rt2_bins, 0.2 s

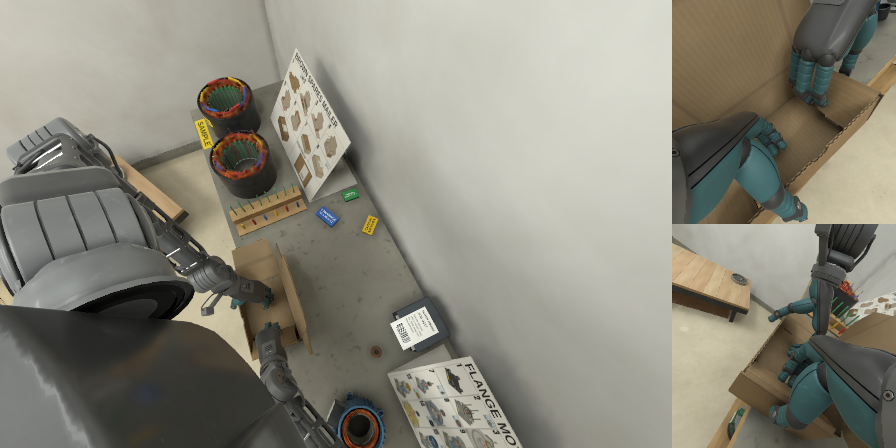R 30 130 51, 0 -2 -100, 21 98 -2, 34, tips 15 22 124, 21 71 125, 4 72 124, -13 68 122. L 28 267 29, -35 -5 -93, -82 49 29, 74, tips 15 1 125, 21 -89 126, 4 -86 123, -12 -82 121. Base. Head 55 69. Camera 192 47 931, 21 30 -93, 82 -57 0

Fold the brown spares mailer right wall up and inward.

0 128 128 128 128 128 128 202 128 128 128 128 128 128 128 128 128 128 128 128 128 128 128 128 128 128 51 128 128 128 128 128 128 128 128 128 128 128 128 128 128 128 128 128
